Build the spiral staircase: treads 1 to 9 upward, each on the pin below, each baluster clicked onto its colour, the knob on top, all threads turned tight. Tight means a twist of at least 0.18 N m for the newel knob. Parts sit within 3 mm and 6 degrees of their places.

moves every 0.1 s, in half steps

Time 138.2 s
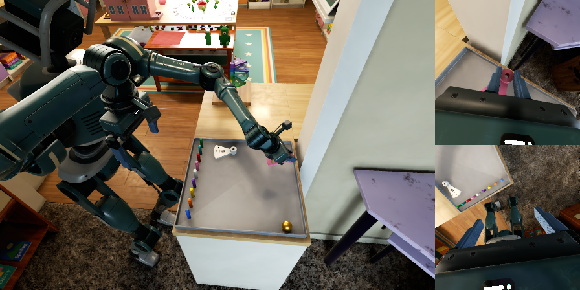C547 R453602347501600500464500407110e408559287 L568669392569570515522500402025e494615445

L473448585500522500500
L471450591500524500500
L469450593501524502500
L468450591501524502500
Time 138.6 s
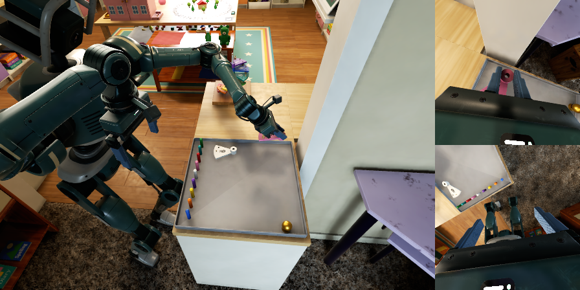C547 R453602347501600500464500407110e408559287 L562658412571570503505500400025e493609474

L469452590500524500500
L469452590498524501500
L468452591498524501500
L469450590500526500500
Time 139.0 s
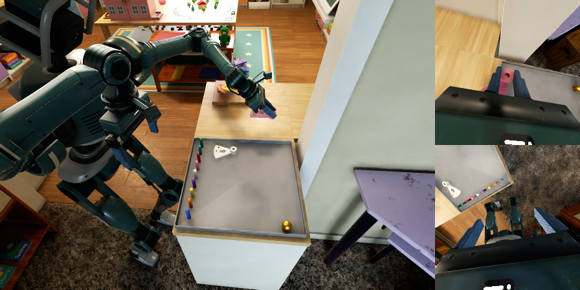C547 R453602347501600500464500407110e408559287 L556649428571570492489500401025e481603499

L469450590500526500500
L469450590501524502500
L469450590501524502500
L471450589500524500500
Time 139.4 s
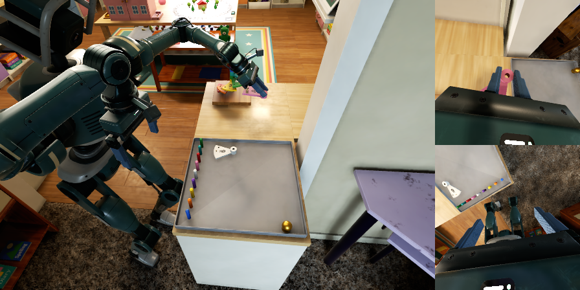C547 R453602347501600500464500407110e408559287 L548636450567571478469500405025e463600517

L471450589500524500500
L469450590500524500500
L469450590500526500500
L469452590500526500500
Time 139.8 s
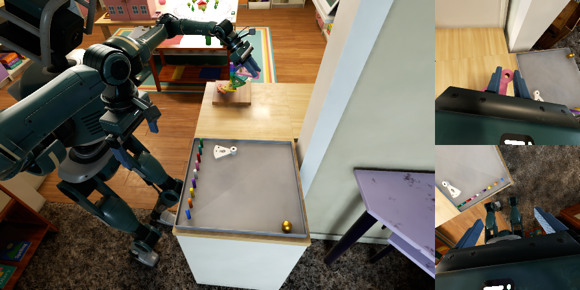C547 R453602347501600500464500407110e408559287 L542625470563570466453500412025e445599526

L469454590500526500500e443508517
Re500504500 L468462591500526500500e454514512
L468472591501526502500e463512507
L466484592501524502500e469512505
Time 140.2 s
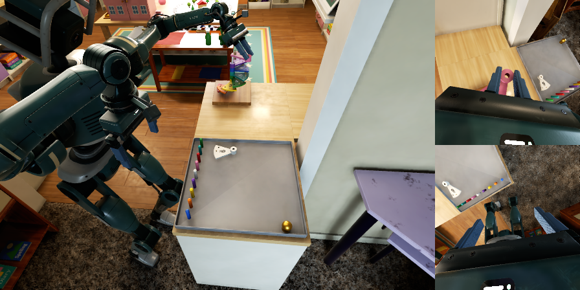C547 R453602347501600500464500407110e408559287 L535619487556570457439500421025e434601529

L465498593500524500500e474510505
L463510597500526500500
L464516599500526500500
L464522599500526500500
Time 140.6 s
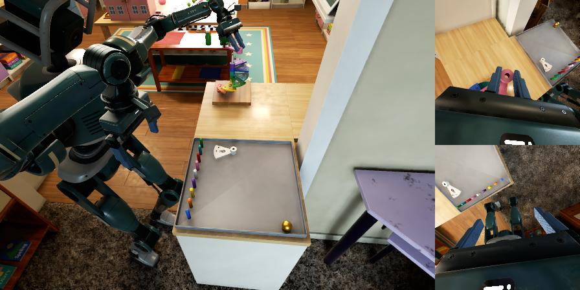C547 R453602347501600500464500407110e408559287 L526620511546570446424500435025e430602530

L464524599502524499500
L464524596502524499500
L465522593501522502500
L470520580501520502500
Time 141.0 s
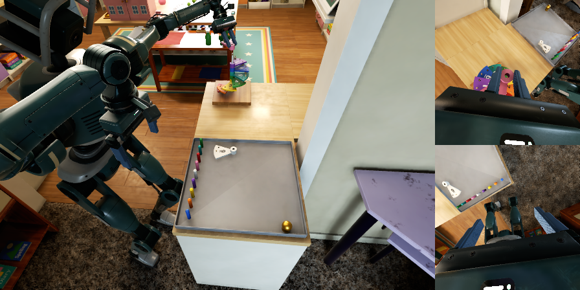C547 R453602347501600500464500407110e408559287 L519625531536570439414499448025e433602529

L476516562502516499500
L487510542502510499500
L492506526503506500500
L497504512501504502500
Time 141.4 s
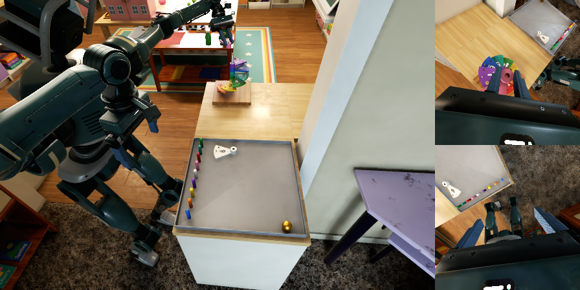C547 R453602347501600500464500407110e408559287 L516627539532571437411500455025e439600528

hold
hold
hold
hold
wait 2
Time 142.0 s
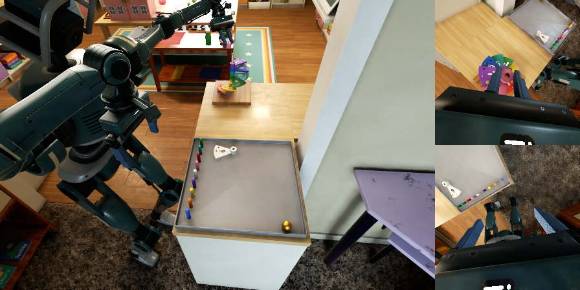C547 R453602347501600500464500407110e408559287 L516628539532571437411500455025e440600528

L506500485
L513502470500498500500
L520504460
L522506456500498500500
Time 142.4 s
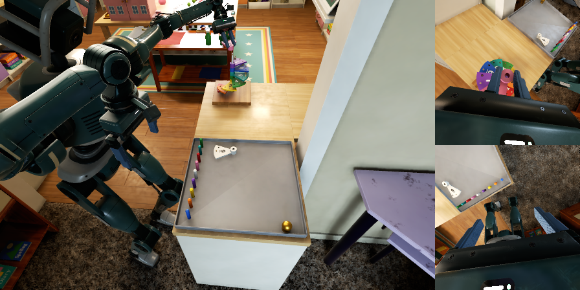C547 R453602347501600500464500407110e408559287 L519628533532571437411500454025e438600528

L516514468
L505520486
L500522497
L500522500e499510498
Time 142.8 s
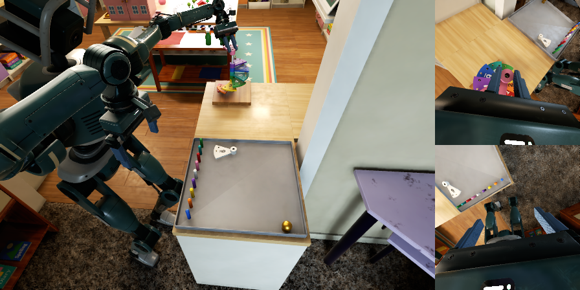C547 R453602347501600500464500407110e408559287 L520632530532571437411500454025e437601529

L500518500
L501512502
L500508500
hold
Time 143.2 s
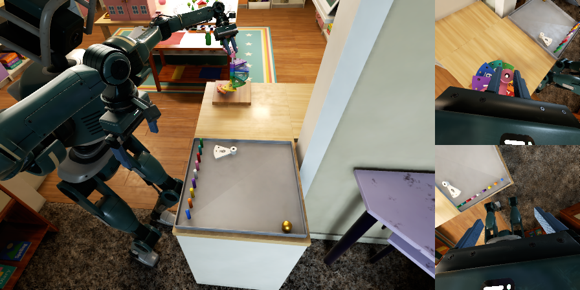C547 R453602347501600500464500407110e408559287 L520635530532571437411500454025e437602529

hold
hold
L500520500
L500538500
L502542499
